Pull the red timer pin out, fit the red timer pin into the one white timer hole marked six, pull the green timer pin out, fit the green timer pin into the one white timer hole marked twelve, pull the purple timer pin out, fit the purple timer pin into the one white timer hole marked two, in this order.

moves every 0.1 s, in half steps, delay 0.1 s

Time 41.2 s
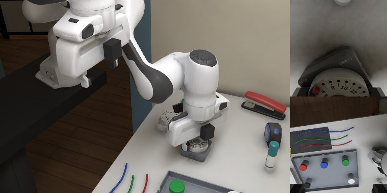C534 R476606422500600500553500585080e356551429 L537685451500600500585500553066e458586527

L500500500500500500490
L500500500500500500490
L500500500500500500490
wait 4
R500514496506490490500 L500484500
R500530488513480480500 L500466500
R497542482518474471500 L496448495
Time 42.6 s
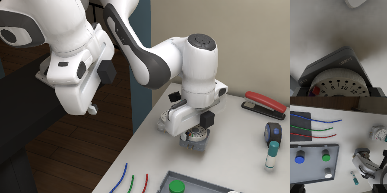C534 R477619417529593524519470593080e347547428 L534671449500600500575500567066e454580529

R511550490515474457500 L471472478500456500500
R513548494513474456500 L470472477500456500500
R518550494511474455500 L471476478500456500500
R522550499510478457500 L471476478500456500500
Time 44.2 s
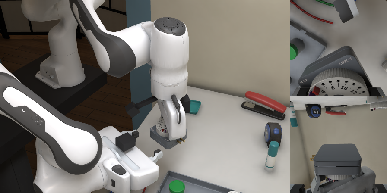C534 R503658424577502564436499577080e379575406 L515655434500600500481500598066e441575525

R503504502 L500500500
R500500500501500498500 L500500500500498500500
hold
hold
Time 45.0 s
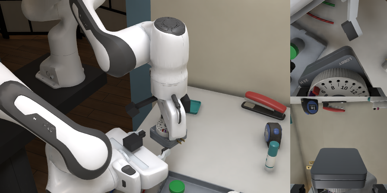C534 R508659428575500566434500575080e383579407 L515655434500600500481500598066e441575525

R527500521
R522500521
R511500512
hold
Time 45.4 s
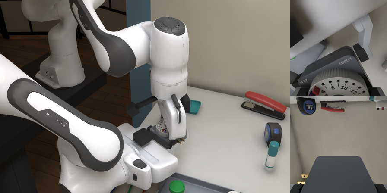C534 R513659432574500567433500574080e385582408 L515655434500600500481500598066e441575525

hold
R500500500500500500460
R500500500500500500460
R500500500500500500460
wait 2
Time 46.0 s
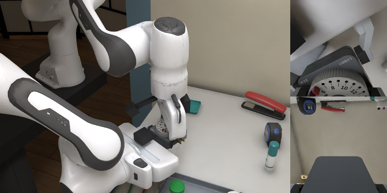C534 R513659432574500567433500574074e385582408 L515655434500600500481500598066e441575525

R500500500500502500490
R500500500500502500490
R500500500500500500490
hold
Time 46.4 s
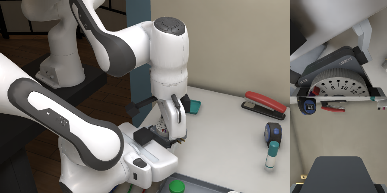C534 R513659432575500566434500575074e385582408 L515655434500600500481500598066e441575525

hold
hold
hold
L500500500500500500514
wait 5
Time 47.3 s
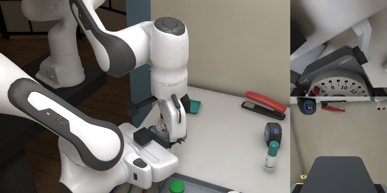C534 R513659432575500566434500575074e385582408 L515655434500600500481500598080e441575525

L500492500
L500478500
L498466499500500500460
L495466497500502500460
L494474494500512500460
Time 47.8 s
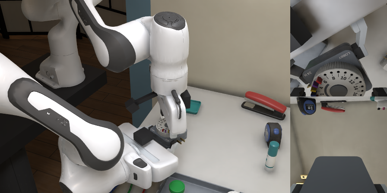C534 R513659432575500566434500575074e385582408 L515650434500600500481500598080e441574526

L494486494500532500500
L494494494500544500500e499502497
L492496490500548500460
L487498487500548500466
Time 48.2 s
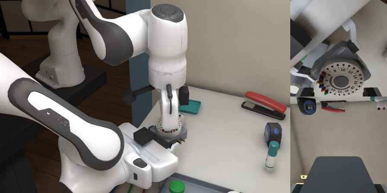C534 R513659432575500566434500575074e385582408 L513647432500600500506500600037e441574526

L492500490500546500500
L492502490500546500500
L489502488500548500500
L492506490500538500500
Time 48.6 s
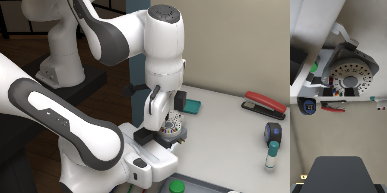C534 R513659432575500566434500575074e385582408 L511647430500600500543500590014e442574526

L496510495500520500500
L498512499
L498506499500500500500
hold
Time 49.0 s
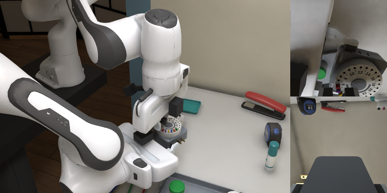C534 R513659432575500566434500575074e385582408 L510649429500600500555500584014e442575526

hold
L498506499499500502500
L499512497
L500514500
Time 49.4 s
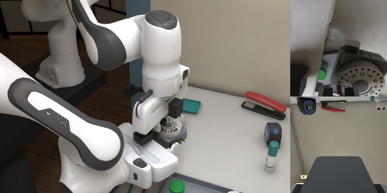C534 R513659432575500566434500575074e385582408 L510650429499600500555500584014e442575525

L500510500
L500504500
hold
L500500500500502500486
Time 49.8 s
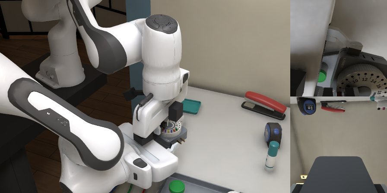C534 R513659432575500566434500575074e385582408 L510651429499600500555500584014e442576525

hold
L500500500500500500500
hold
hold
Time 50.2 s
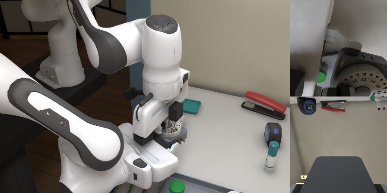C534 R513659432575500566434500575074e385582408 L510651429499600500555500583005e442576525

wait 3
L500494500
L500484500
L500472500
L500462500
L500460507500502500500
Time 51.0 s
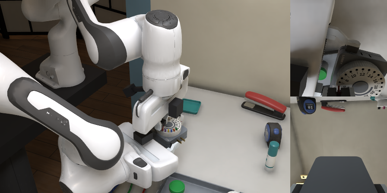C534 R513659432575500566434500575074e385582408 L510645429500600500556501583005e442574526

L500468519500506500500
L503482542500518500500
L502490565500528500500
L506500586500536500500
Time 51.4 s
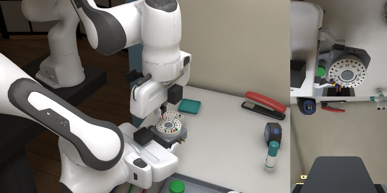C534 R513659432575500566434500575074e385582408 L510641437500600500566500575005e441567533

L504504596500542500500
L504514596502544501500
L503524591502542501500
L502540584500542500500
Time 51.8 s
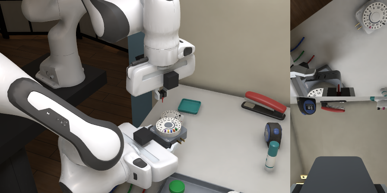C534 R513659432575500566434500575074e385582408 L511644458499600500587501549005e438556546

L504552578500544500500
L502566572500542500500
R501500498 L505574569500542500500
L503574563500540500500
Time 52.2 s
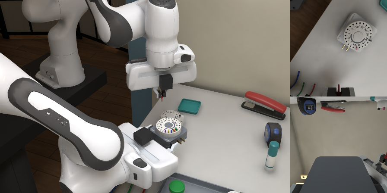C534 R513659432575500566434500575074e385582408 L512658474499600500599501517005e439553551

L503568556500536500500
L501558540500526500500
L501546524500516500500e506508487
L500538512
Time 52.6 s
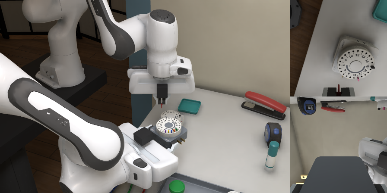C534 R513659432575500566434500575074e385582408 L513671483499600500600501496005e441554550

L498532503
L500518500
hold
hold
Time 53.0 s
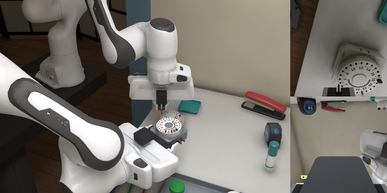C534 R513659432575500566434500575074e385582408 L512676484499600500600501495005e442556548

hold
L502506501499502497500
L503510502
L502512501500502500500
L500508500
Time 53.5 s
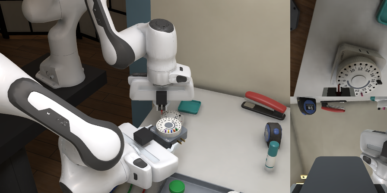C534 R513659432575500566434500575074e385582408 L513677484501600500600499494005e443556548

L500508500
L500508500
L500506500
hold
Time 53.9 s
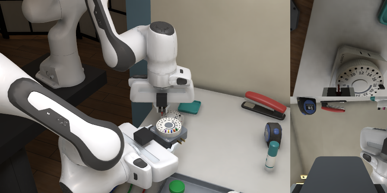C534 R513659432575500566434500575074e385582408 L513679484500600500600500494005e443557547

hold
L500506500
L500510500
L500512500
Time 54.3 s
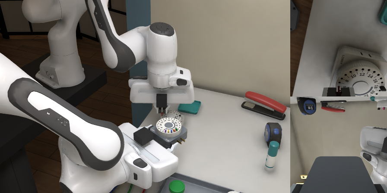C534 R513659432575500566434500575074e385582408 L513680484500600500600500494005e443557547

L500512500
L500512500
L499512502
L499504502
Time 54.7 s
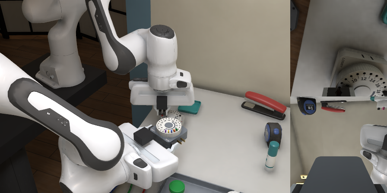C534 R513659432575500566434500575074e385582408 L513681484500600500600500494005e444558546

L499500502
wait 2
L500500500
hold
L500500500500500500510
L500500500500500500509
hold
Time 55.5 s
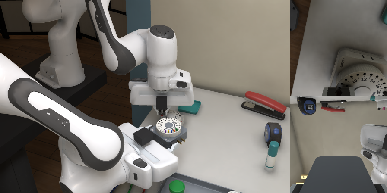C534 R513659432575500566434500575074e385582408 L513681484500600500600500494015e444558546

hold
L500496500
L500482500
L499466497
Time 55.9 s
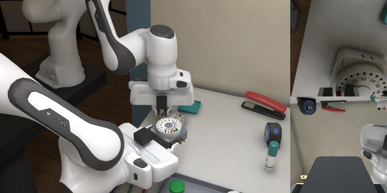C534 R513659432575500566434500575074e385582408 L513680484500600500600500494014e443557547

L501454487500504500500
L503448472502508501500
L508440449500514500500
L510436431500522500500
